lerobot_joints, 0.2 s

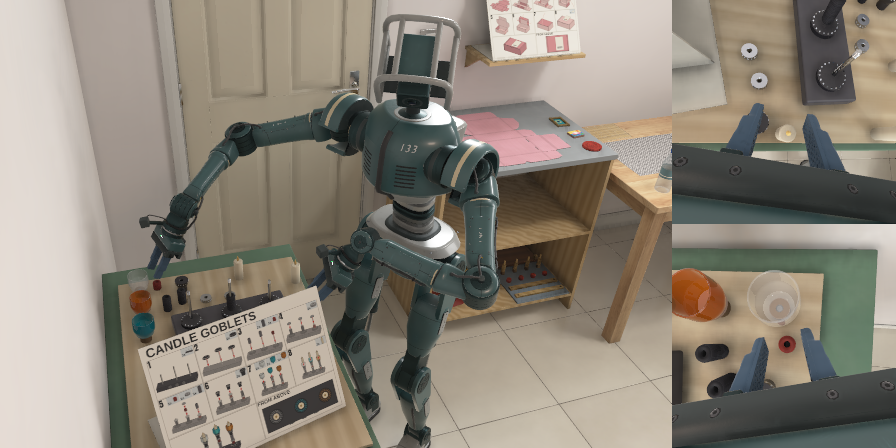R joints 69 53 -84 71 -120 52 43, 619 -422 927, 48 -14 -87, -25 -97 1, 38. L joints 57 37 -76 121 -140 68 43, 437 25 987, 46 -40 -79, -65 -76 1, 45. Torso joints 485. Base. Camera 1420 933 2115, -63 -54 -56, -67 75 3
{"right_j1.pos": 68.6, "right_j2.pos": 53.0, "right_j3.pos": -84.4, "right_j4.pos": 70.9, "right_j5.pos": -119.6, "right_j6.pos": 51.6, "right_j7.pos": 42.7, "right_grip.pos": 34, "left_j1.pos": 57.1, "left_j2.pos": 36.8, "left_j3.pos": -76.4, "left_j4.pos": 121.2, "left_j5.pos": -140.0, "left_j6.pos": 68.0, "left_j7.pos": 42.8, "left_grip.pos": 41, "t1.pos": 485.1, "forward.pos": 0.0, "left.pos": 0.0, "turn_left.pos": 0.0}

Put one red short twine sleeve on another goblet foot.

{"right_j1.pos": 66.7, "right_j2.pos": 51.2, "right_j3.pos": -84.6, "right_j4.pos": 67.9, "right_j5.pos": -120.2, "right_j6.pos": 49.1, "right_j7.pos": 42.6, "right_grip.pos": 34, "left_j1.pos": 57.1, "left_j2.pos": 36.8, "left_j3.pos": -76.4, "left_j4.pos": 121.2, "left_j5.pos": -140.0, "left_j6.pos": 67.9, "left_j7.pos": 42.8, "left_grip.pos": 41, "t1.pos": 485.1, "forward.pos": 0.0, "left.pos": 0.1, "turn_left.pos": 0.0}
